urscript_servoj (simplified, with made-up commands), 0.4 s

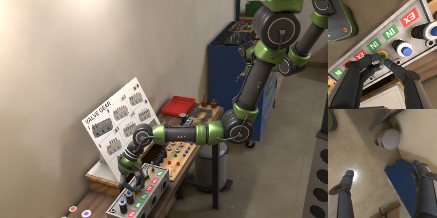R joints 20 21 71 -13 -113 -19, 559 -413 960, 27 -10 -96, 96 -1 27, 126, tips 0 -75 146, 12 74 147, -12 74 147. L joints 46 11 84 -17 -60 -155, 415 605 958, -5 -2 -100, 38 93 -3, 3, tips 0 11 145, 12 -12 147, -12 -5 145. Torso joints 813. Base. Camera -413 1164 1867, 64 -58 -50, -70 -71 -8
right: servoj([0.3410, 0.3708, 1.2359, -0.2218, -1.9794, -0.3374])
right: rq_move(0)
right: set_thumb([0.000, -0.075, 0.146])
right: set_index([0.012, 0.074, 0.147])
right: set_middle([-0.012, 0.074, 0.147])
left: servoj([0.7962, 0.1878, 1.4647, -0.3012, -1.0513, -2.6984])
left: rq_move(249)
left: set_thumb([0.000, 0.011, 0.145])
left: set_index([0.012, -0.012, 0.147])
left: set_middle([-0.012, -0.005, 0.145])
set_torso([0.813])
set_base([0.000, 0.000, 0.0000])

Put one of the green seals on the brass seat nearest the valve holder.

left: servoj([0.7958, 0.1873, 1.4554, -0.3030, -1.0415, -2.6947])
left: rq_move(255)
left: set_thumb([0.000, 0.010, 0.144])
left: set_index([0.012, -0.008, 0.146])
left: set_middle([-0.012, -0.006, 0.145])
set_base([0.000, 0.000, -0.0002])
